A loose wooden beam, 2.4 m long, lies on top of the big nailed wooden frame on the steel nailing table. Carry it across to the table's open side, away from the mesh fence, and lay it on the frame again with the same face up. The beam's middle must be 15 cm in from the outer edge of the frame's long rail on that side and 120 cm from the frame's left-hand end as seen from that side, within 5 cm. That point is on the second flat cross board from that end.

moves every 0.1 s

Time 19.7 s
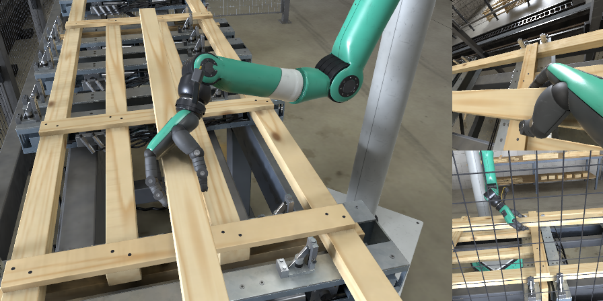C535 R479636413535561429407531481045t517520653i527597655m506574656

R550493511
R549494511
R547496511
R543498511
R538502509
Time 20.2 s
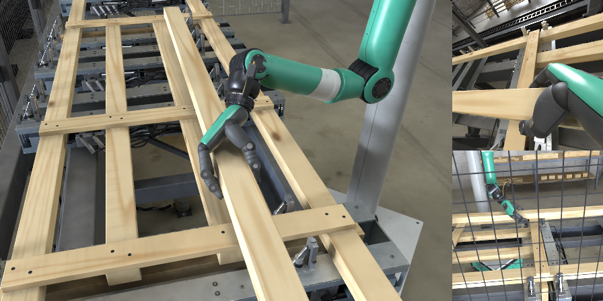C535 R508637419536561430407532480045t517520653i527597655m506574656

R532506508494498497500
R524510506
R515513504
R507515503
R502515502492500498500
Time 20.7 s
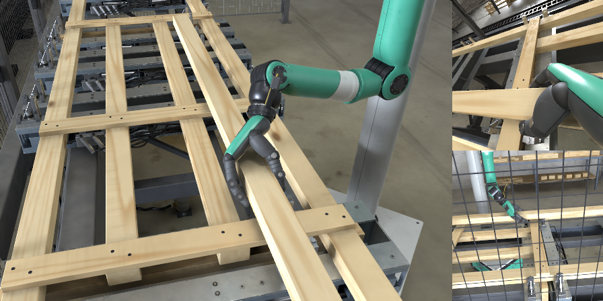C535 R520646421538560430408533478045t517520653i527597655m506574656

R500513501
R500510501
R500506501
R500503502
R500500501
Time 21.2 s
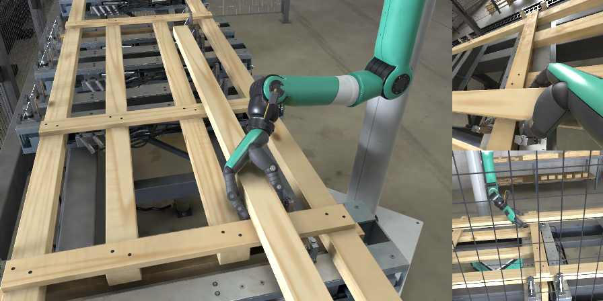C535 R520653422539560430408533478045t517520653i527597655m506573656

hold
hold
R501502499495501499500t504519498i502483498m501489496
R501501499t501505500i501495500m500497499
R502498499494500498500t499500500i500501500m500501500
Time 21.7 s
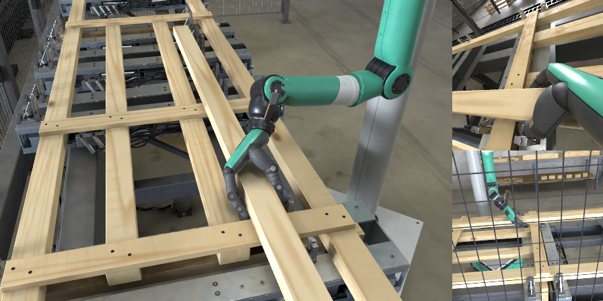C535 R520653422538560430408533478047t517518653i527598655m505574656

R502497499t500499500i500502500m500501500
R502496500t501499500i500501500m501501500
R502496501t501499500i500500499m501499499
R502496501t502496500i501503499m501504498
R502496501t503489500i502509499m501514498
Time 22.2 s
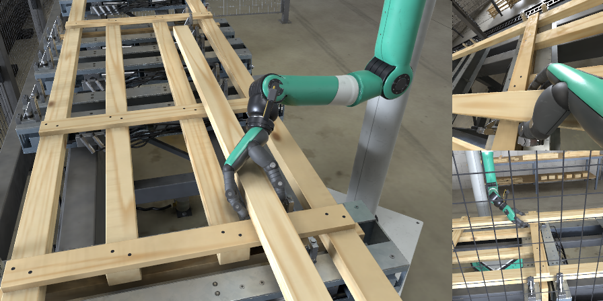C535 R520651421539556427409533477060t518514653i527603654m505586657

R502496501t504486500i503516499m502520496
R501496501t503484500i502516500m503526495
R501496501t502487501i501515500m503531494
R501495501t501486500i501513500m502530495
R501494501t500489498m499520500
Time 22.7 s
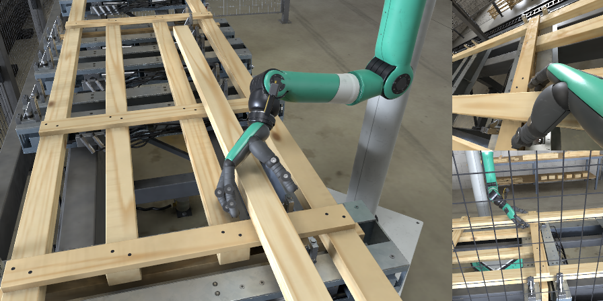C535 R520648421539556427408533477118t522491653i530628654m508629650

R501489500t500493498m498507503
R500481500500500500500t500497499i500501500m498499504
R500474501499501501500m499497502
R500468504498501502500
R499465508497501502500
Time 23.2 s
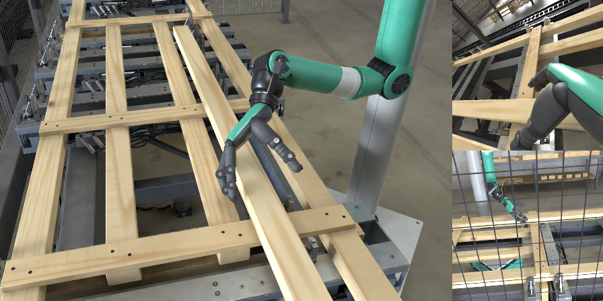C535 R520634422536555425407530478119t521486652i530630653m506631654

R497463513496502502500
R497463518495502502500
R497467520495502502500
R497473519496501502500
R497481514497501501500
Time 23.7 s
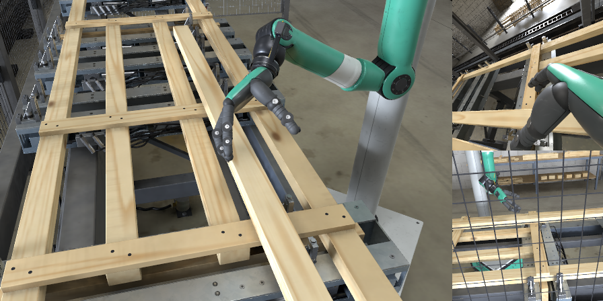C535 R518616432531551419405525479119t522486652i530630653m506631654

R498488509
R499495504499500500500
R500498501
R500500500
hold
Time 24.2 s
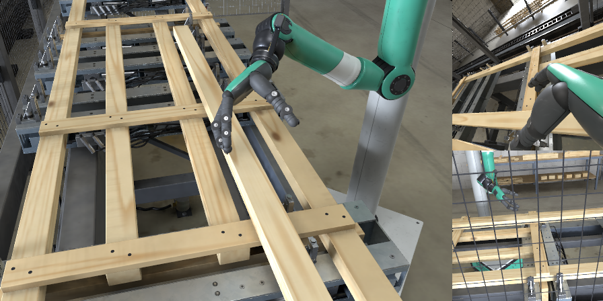C535 R518614434530550419405524479119t522486652i530630653m506631654

hold
hold
hold
hold
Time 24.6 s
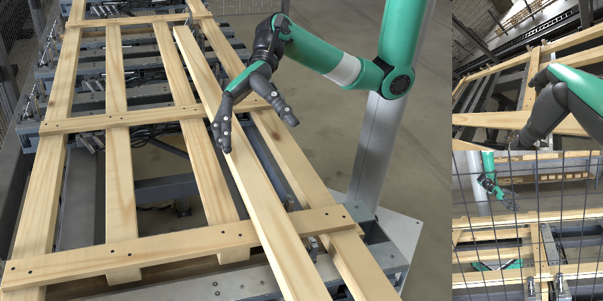C535 R518614434530550419405524479119t522486652i530630653m506631654

hold
hold
hold
hold
hold
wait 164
done
